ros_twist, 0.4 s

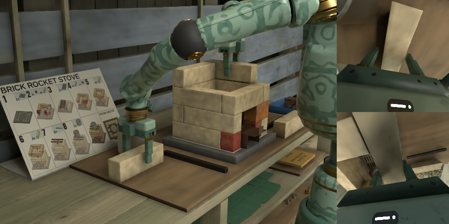R 460 -95 258, -1 0 -100, 0 -100 0, 49. L 507 370 57, 0 -1 -100, -100 0 0, 76. Base. Camera -297 1232 528, 60 -75 -27, -78 -62 0

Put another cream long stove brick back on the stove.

right_twist: {linear: {x: 0.000, y: 0.000, z: -0.014}, angular: {x: 0.00, y: 0.00, z: 0.00}}
right_gripper: {position: 0.039}
left_twist: {linear: {x: 0.001, y: 0.009, z: -0.039}, angular: {x: 0.00, y: 0.00, z: 0.00}}
left_gripper: {position: 0.076}
cmd_vel: {linear: {x: 0.000, y: 0.000}, angular: {z: 0.000}}
